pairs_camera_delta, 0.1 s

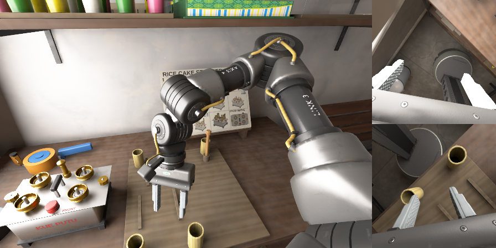R -41 213 435, -5 98 20, -96 -10 28, 58. L -502 251 88, 0 85 52, 76 -34 55, 110. Base. Head -34 32. Camera 542, 0 -85 -53

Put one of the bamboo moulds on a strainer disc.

R: position x=+47 y=+22 z=-10 rotation rx=-3.5 ry=-8.2 rz=-1.3 | L: position x=+0 y=+0 z=+0 rotation rx=+0.0 ry=+0.0 rz=+0.1 | base forward=+0 left=+0 turn_left=+0.0
